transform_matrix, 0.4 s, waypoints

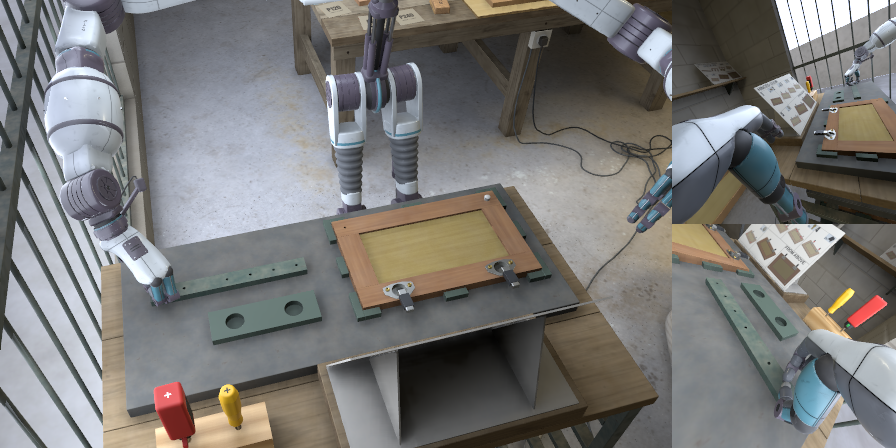R 552 -668 47, -1 -1 -100, 86 50 -1, 1, tips 24 42 133, 27 72 135, 9 55 86. L 712 318 191, -4 -42 -91, -55 76 -33, 119, tips 21 14 152, 30 -130 154, 6 -130 154. Base. Camera 1407 -522 1078, -67 18 -72, 26 96 0
right matrix: -0.505 0.863 -0.012 0.552 0.863 0.504 -0.007 -0.668 0.000 -0.014 -1.000 0.047; gripper: 0.001; thumb: 0.024 0.042 0.133; index: 0.027 0.072 0.135; middle: 0.009 0.055 0.086
left matrix: -0.832 -0.553 -0.040 0.712 -0.488 0.764 -0.422 0.318 0.264 -0.332 -0.906 0.191; gripper: 0.119; thumb: 0.021 0.014 0.152; index: 0.030 -0.130 0.154; middle: 0.006 -0.130 0.154
base: 0.000 0.000 0.000

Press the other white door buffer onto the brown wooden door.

right matrix: -0.497 0.868 -0.012 0.552 0.868 0.497 -0.009 -0.668 -0.002 -0.015 -1.000 0.052; gripper: 0.000; thumb: 0.024 0.043 0.132; index: 0.027 0.070 0.135; middle: 0.009 0.055 0.085
left matrix: -0.832 -0.554 -0.040 0.712 -0.488 0.764 -0.422 0.317 0.265 -0.331 -0.906 0.190; thumb: 0.021 0.013 0.152
base: 0.000 0.000 -0.001
